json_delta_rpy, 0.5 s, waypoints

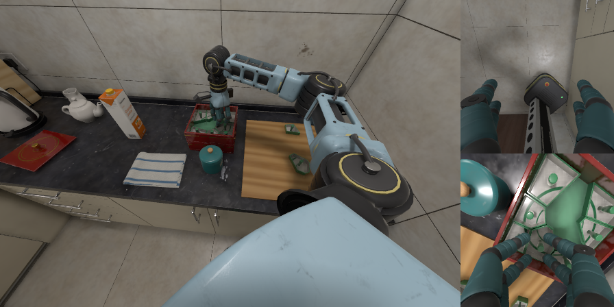R 522 -343 890, 1 0 -100, 96 -28 1, 18, tips 19 -17 131, 19 17 131, -19 17 131, -19 -16 131. L 288 406 940, 0 0 -100, 67 -74 0, 112, tips 19 66 131, 19 -66 131, -19 -66 131, -19 66 131. Base. Head -40 52. Camera 110 -49 1299, 47 -40 -78, -64 -77 0

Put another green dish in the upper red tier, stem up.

{"right": {"position": {"x": -107.3, "y": -114.2, "z": -7.9}, "rotation": {"roll": -0.5, "pitch": 0.4, "yaw": -44.5}, "thumb": {"thumb_x": 0.0, "thumb_y": -0.1, "thumb_z": 0.3}, "index": {"index_x": 0.0, "index_y": 0.1, "index_z": 0.0}, "middle": {"middle_x": 0.0, "middle_y": 0.2, "middle_z": 0.3}, "ring": {"ring_x": 0.0, "ring_y": 1.3, "ring_z": -0.4}}, "left": {"position": {"x": 0.6, "y": 0.8, "z": -0.5}, "rotation": {"roll": 0.1, "pitch": 0.0, "yaw": 0.0}}, "base": {"forward": 0.2, "left": 0.1, "turn_left": 0.0}}
